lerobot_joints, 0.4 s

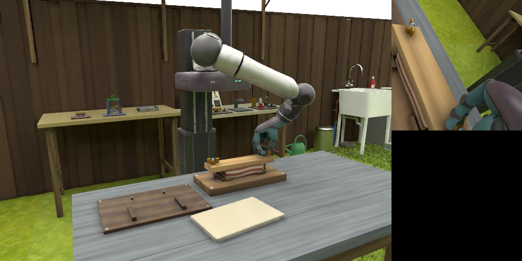R joints 28 96 65 93 99 -98 29, 412 45 96, 2 -3 -100, -80 -60 0, 3, tips -5 39 119, 22 51 122, 10 64 127, -10 43 56, -22 42 51. Torso joints 889. Base. Camera 1225 -574 397, -90 39 -21, 40 92 -2
{"j1.pos": 27.8, "j2.pos": 95.6, "j3.pos": 64.6, "j4.pos": 92.8, "j5.pos": 99.4, "j6.pos": -98.5, "j7.pos": 29.2, "grip.pos": 3, "thumb_x.pos": -4.8, "thumb_y.pos": 39.5, "thumb_z.pos": 119.5, "index_x.pos": 21.9, "index_y.pos": 50.8, "index_z.pos": 122.2, "middle_x.pos": 10.2, "middle_y.pos": 64.0, "middle_z.pos": 126.8, "ring_x.pos": -10.4, "ring_y.pos": 43.1, "ring_z.pos": 55.7, "little_x.pos": -21.9, "little_y.pos": 41.6, "little_z.pos": 51.1, "t1.pos": 889.1, "forward.pos": 0.0, "left.pos": 0.0, "turn_left.pos": 0.0}

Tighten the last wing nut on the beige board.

{"j1.pos": 27.6, "j2.pos": 95.6, "j3.pos": 64.6, "j4.pos": 93.7, "j5.pos": 99.2, "j6.pos": -98.3, "j7.pos": 27.4, "grip.pos": 1, "thumb_x.pos": 11.3, "thumb_y.pos": 38.8, "thumb_z.pos": 122.3, "index_x.pos": 23.4, "index_y.pos": 59.2, "index_z.pos": 124.9, "middle_x.pos": 6.7, "middle_y.pos": 57.9, "middle_z.pos": 124.3, "ring_x.pos": -10.4, "ring_y.pos": 42.0, "ring_z.pos": 58.8, "little_x.pos": -20.8, "little_y.pos": 41.1, "little_z.pos": 53.7, "t1.pos": 889.1, "forward.pos": -0.1, "left.pos": 0.3, "turn_left.pos": 0.0}
